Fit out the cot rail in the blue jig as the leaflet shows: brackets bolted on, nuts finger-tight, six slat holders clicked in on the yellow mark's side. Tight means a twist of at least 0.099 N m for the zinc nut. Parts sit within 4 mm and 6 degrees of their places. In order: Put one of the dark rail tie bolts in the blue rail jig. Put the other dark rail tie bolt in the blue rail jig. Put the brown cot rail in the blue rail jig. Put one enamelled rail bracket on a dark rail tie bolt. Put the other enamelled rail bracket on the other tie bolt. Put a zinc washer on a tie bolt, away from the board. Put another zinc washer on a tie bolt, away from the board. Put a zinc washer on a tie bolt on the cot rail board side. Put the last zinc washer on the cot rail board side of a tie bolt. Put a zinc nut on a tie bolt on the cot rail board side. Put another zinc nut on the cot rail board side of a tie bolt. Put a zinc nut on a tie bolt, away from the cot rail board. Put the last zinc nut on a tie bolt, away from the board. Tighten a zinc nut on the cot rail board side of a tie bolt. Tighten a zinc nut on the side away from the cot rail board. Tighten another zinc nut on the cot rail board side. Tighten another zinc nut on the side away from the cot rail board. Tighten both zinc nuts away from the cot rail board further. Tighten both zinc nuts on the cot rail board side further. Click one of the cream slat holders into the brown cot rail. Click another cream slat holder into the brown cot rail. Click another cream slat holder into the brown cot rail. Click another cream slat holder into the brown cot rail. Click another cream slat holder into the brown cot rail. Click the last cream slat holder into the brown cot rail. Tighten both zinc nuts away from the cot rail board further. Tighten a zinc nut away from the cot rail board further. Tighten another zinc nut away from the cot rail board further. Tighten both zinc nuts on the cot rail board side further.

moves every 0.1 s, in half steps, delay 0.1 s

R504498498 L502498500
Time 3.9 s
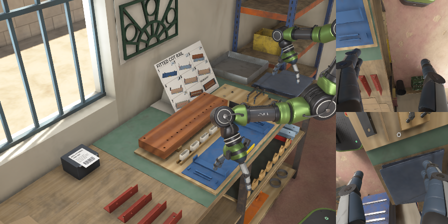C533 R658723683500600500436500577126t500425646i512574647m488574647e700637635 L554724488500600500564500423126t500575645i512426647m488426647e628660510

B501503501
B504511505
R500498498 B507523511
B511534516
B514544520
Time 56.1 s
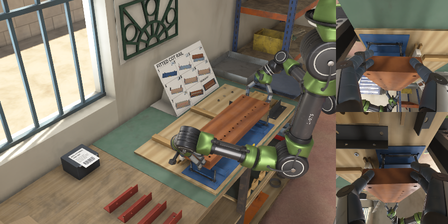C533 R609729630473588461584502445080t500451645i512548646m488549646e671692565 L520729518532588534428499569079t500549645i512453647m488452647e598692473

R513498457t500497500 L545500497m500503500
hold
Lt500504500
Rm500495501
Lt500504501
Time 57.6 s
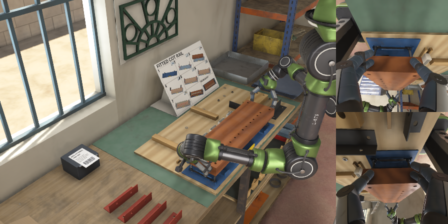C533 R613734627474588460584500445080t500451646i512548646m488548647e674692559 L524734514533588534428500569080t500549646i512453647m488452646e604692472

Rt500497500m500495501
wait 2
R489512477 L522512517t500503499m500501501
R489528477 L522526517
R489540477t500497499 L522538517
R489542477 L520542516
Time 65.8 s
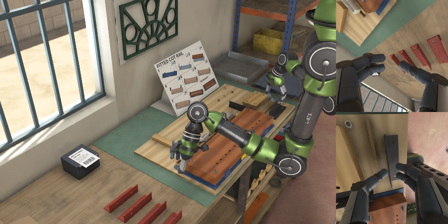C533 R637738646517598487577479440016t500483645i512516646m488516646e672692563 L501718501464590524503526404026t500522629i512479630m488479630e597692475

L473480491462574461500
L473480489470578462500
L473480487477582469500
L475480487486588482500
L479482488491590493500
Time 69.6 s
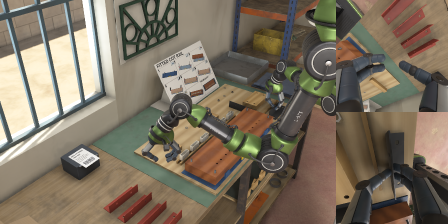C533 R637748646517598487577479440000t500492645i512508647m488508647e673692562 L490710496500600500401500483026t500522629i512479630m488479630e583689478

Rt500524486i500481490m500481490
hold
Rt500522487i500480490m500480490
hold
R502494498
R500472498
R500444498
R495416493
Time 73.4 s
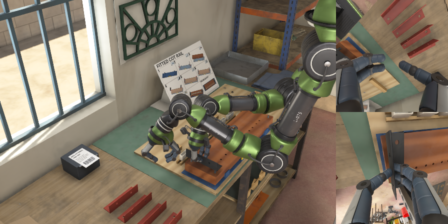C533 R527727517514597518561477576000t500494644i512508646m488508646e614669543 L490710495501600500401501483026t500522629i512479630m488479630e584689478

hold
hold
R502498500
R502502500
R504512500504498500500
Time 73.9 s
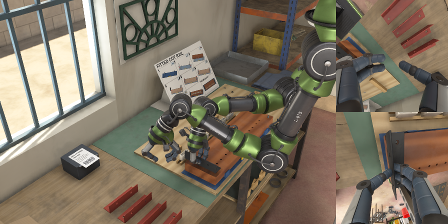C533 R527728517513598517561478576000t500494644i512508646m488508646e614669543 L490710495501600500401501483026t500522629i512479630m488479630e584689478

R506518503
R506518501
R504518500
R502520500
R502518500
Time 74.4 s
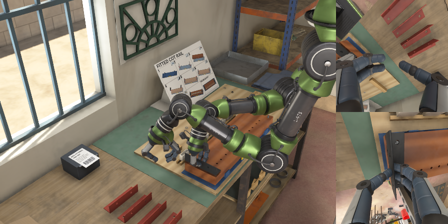C533 R527732517513597519560477576000t500494644i512508646m488508646e614669542 L490710495501600500401501483026t500522629i512479630m488479630e584689478

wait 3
R504502500t500516491i500485492m500484492
Rt500506498i500495498m500495498
Rt500499500i500501500m500501500
Rt500498500i500502500m500502500
Rt500497500i500503500m500503500
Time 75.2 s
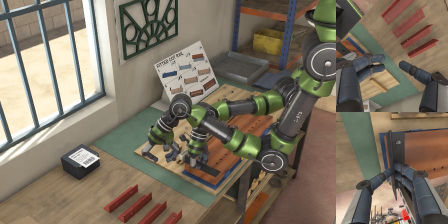C533 R527734517513597519560477576000t500493644i512509647m488509647e614669542 L490710495501600500401501483026t500522629i512479630m488479630e583689478

Rt500496500i500504500m500504500
Rt500492501i500506500m500506500
hold
Ri500503500
hold
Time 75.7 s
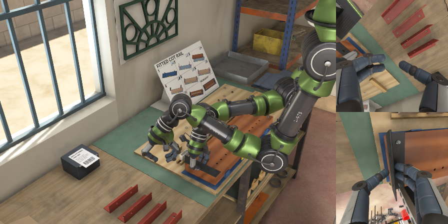C533 R527735517513597519560477576013t500485645i512515647m488515647e614669542 L490710495501600500401501483026t500522629i512479630m488479630e583689478

R502496500
R500482496
R497464494
R495452491
R497452492
R499466494
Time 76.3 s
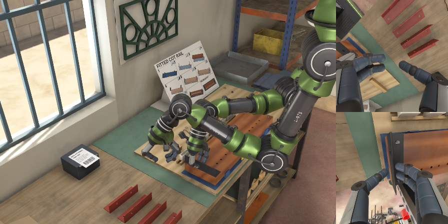C533 R526729516513597519560477576015t500483645i512516647m488516647e613668542 L490710495501600500401501483026t500522629i512479630m488479630e583689478

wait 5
R504498500
hold
hold
R514472520
R525448543
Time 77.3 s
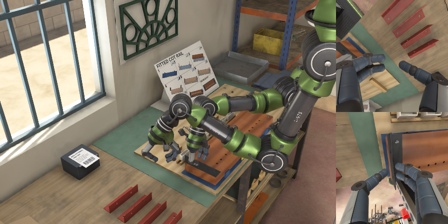C533 R526726515513597519560477576015t500483645i512516647m488516647e613668541 L490710495501600500401501483026t500522629i512479630m488479630e583689478

R545444582
R560458609502502500500
R572478631502502500500
R577490640502502500500
R579498642502502500500
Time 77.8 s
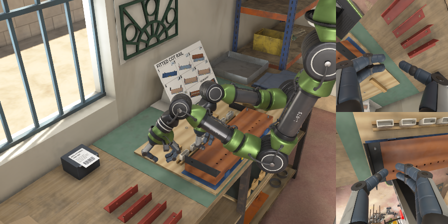C533 R534718532512597519561477576015t500483645i512516647m488516647e622676549 L490710495501600500401501483026t500522629i512479630m488479630e583689478

R579500642502502502500
R577498642502504502500
R577498642
R577498642504502500500
R577500642504502500500
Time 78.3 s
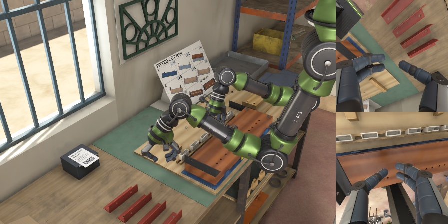C533 R550717562511597520563478575015t500483645i512516647m488516647e637685560 L490710495501600500401501483026t500522629i512479630m488479630e583689478

R577500642
R577498640502504502500
R577498640
R577498640502504502500
R577498642
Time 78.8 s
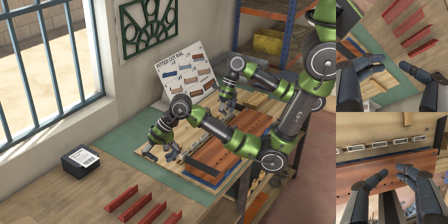C533 R565717592509597520565478573015t500483645i512516647m488516647e648688567 L490710495501600500401501483026t500522629i512479630m488479630e583689478

R577498640502502502500
R577498642502502502500
R575500639
R575506639502502500500
R572520633
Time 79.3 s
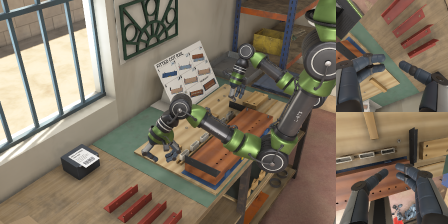C533 R580717622508598521566479572015t500483645i512516647m488516647e653688575 L490710495501600500401501483026t500522629i512479630m488479630e583689478

R562554614498498496500
R548586588495496491500
R532600556493494487500
R520590534495494489500
R510560515
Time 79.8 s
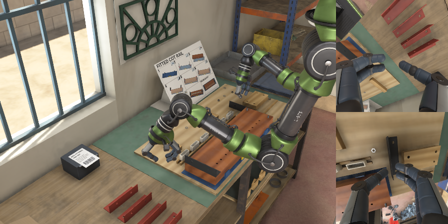C533 R592729645511598518564479574015t500483645i512516647m488516647e652686583 L490710496500600500401500483026t500522629i512479630m488479630e583689478

hold
hold
R502500498500500500500
hold
hold
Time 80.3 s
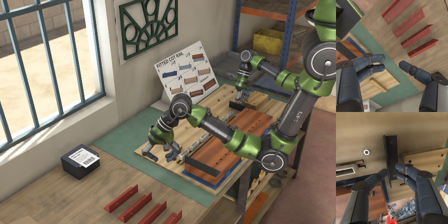C533 R593737647514598517562478575015t500483645i512516647m488516647e652686585 L490710495500600500401500483026t500522629i512479630m488479630e583689478

R500524498
R500546496498500500500
R500560496
R500554496
R502536498
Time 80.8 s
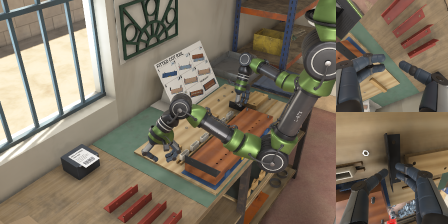C533 R593743647514598516562479575015t500483645i512516647m488516647e652686585 L490710496501600500401500483026t500522629i512479630m488479630e583689478

hold
hold
R502500498
hold
hold
hold
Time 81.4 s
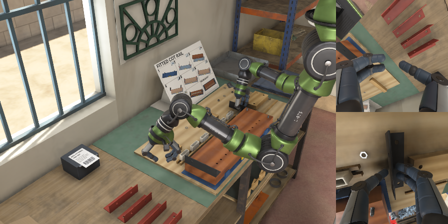C533 R593748647514598516562479575015t500483645i512516647m488516647e652686585 L490710496500600500401500483026t500522629i512479630m488479630e583689478

hold
R500498498
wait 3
Rt500504500i500496500m500496500
Rt500505500i500495500m500495500
Rm500495500
Rt500505500i500495500m500495500
Rt500505500i500495500m500495500
Rt500505500i500495500m500495500
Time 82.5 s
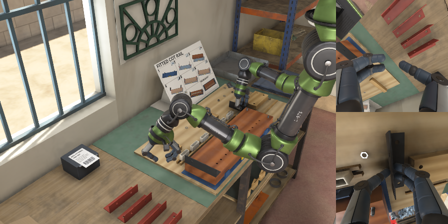C533 R593748647514598516562479575006t500488645i512511647m488511647e652686585 L490710496500600500401500483026t500522629i512479630m488479630e583689478

Rt500503500i500495500m500495500
Rt500505498i500496498m500496498
Rt500514492i500489494m500489494
Rt500523486i500482490m500483490
Rt500524485i500481490m500481490
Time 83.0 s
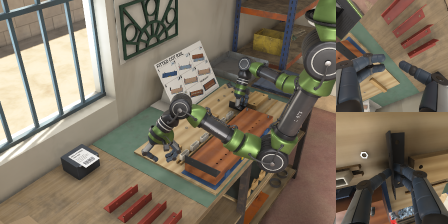C533 R593748647514598516562479575000t500492645i512507646m488507646e652686585 L490710496500600500401500483026t500522629i512479630m488479630e583689478

Ri500481490
Rt500522487m500481490
Ri500480490
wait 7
R502470498
R502444498502502500500
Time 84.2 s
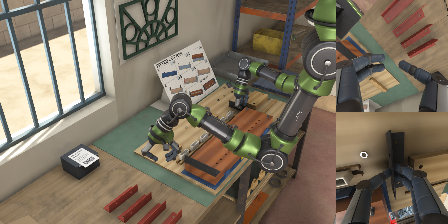C533 R593748647514598516562479575000t500493644i512507646m488507646e652686585 L490710496500600500401500483026t500522629i512479630m488479630e583689478

R505416494504502502500
R510400487505502507500
R516390480511496513500
R521394474518486520500
R523424472527468527500
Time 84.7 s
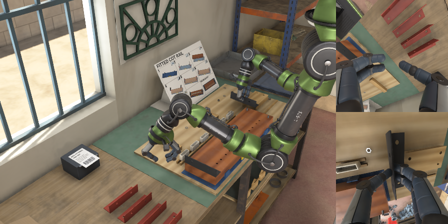C533 R594732645510598519563479574000t500493644i512507646m488507646e654687582 L490710496501600500401500483026t500522629i512479630m488479630e583689478

R523460472533450528500
R523488474540436523500
R521498476543428515500
R519500478546426505500
R516500480547424495500
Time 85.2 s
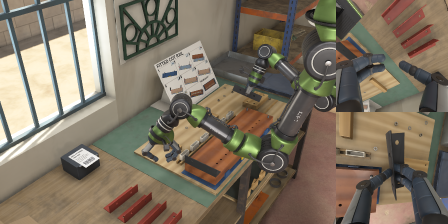C533 R598723641482590540539469587000t500493644i512507646m488507646e666691568 L490710495501600500401500483026t500522629i512479630m488479630e583689478

R516500482548424487500
R514498483546424481500
R514498483545424477500
R514498485541424472500t500521488i500480489m500480490
R514500485540424468500
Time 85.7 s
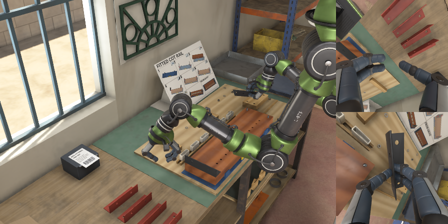C533 R600723638462576553487439578000t500493644i512507646m488507646e674692559 L490710496501600500401500483026t500522629i512479630m488479630e583689478

R512498487536424466500
R512498487533424461500
R509496489531426459500
R511498489529426457500
R509498489525426455500
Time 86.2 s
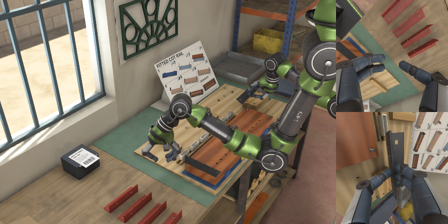C533 R602723635452573548436433538000t500493644i512507646m488507646e677692556 L490710496501600500401500483026t500522629i512479630m488479630e583689478

R511496489520426452500
R510496487516426451500
R512496487510426451500
R512496487506424450500
R514494485497424451500
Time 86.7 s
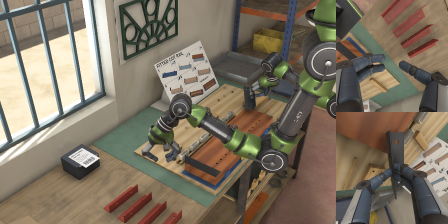C533 R604723632456583533410458486000t500493644i512507646m488507646e676692557 L490710496500600500401500483026t500522629i512479630m488479630e583689478

R514494485491424455500
R514496483480426460500
R516498484474428465500
R516498486469436472500
R516504484468446478500
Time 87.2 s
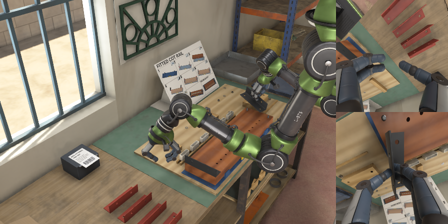C533 R607723629474596506422483440000t500493644i512507646m488507646e670692561 L490710496500600500401500483026t500522629i512479630m488479630e583689478

R518520480474462485500
R521534474483476492500
R516532480
R512518487
hold
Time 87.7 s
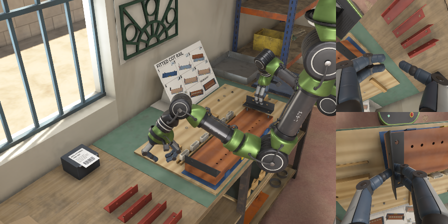C533 R611727624486598484439479424000t500493644i512507646m488507646e669692563 L490710496500600500401500483026t500522629i512479630m488479630e583689478

R502498498500500500500
hold
hold
R502506498496500502500t500520489i500479489m500480489
R500514498494500503500
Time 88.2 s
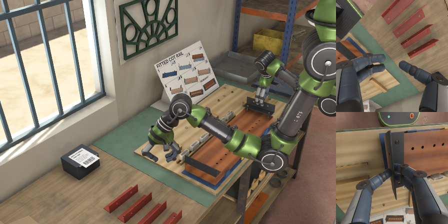C533 R611728624487598484439479423000t500493644i512507646m488507646e669692563 L490710496501600500401501483026t500522629i512479630m488479630e583689478

R500518498
R500518498
R502520498
R502520498
R502514498
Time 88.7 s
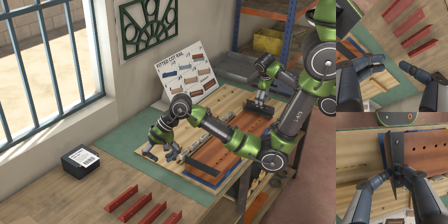C533 R611732624486597481440476424000t500493644i512507646m488507646e669692562 L490710496500600500401500483026t500522629i512479630m488479630e583689478

R502506500
hold
hold
hold
hold
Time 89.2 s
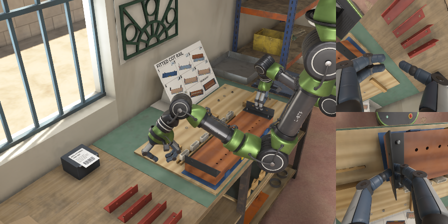C533 R611734624485597481440476424000t500493644i512507646m488507646e670692562 L490710496501600500401500483026t500522629i512479630m488479630e583689478

hold
R502500500
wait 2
R502502498t500515492i500484492m500484492
Rt500505498i500494498m500494498
Rt500499500i500501500m500501500
Rt500498500i500502500m500502500
Rt500497500i500503500m500503500
Rt500496500i500504500m500504500
